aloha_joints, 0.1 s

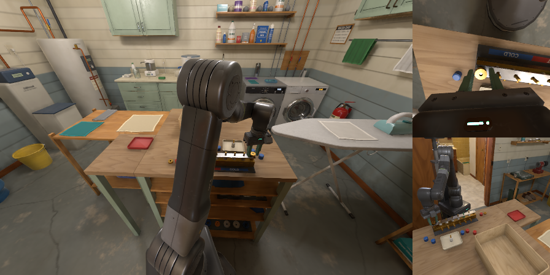R joints 52 30 79 0 71 -43, 314 -429 947, 0 0 -100, 16 99 0, 35. Torso joints 357. Base. Camera -87 -32 1415, 76 -28 -58, -35 -94 0
[0.905, 0.518, 1.383, 0.000, 1.243, -0.749, 0.32, 0.357, 0.000, 0.000, 0.000]

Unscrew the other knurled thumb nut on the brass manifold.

[0.906, 0.520, 1.380, 0.002, 1.245, -0.245, 0.32, 0.357, 0.000, 0.000, 0.000]
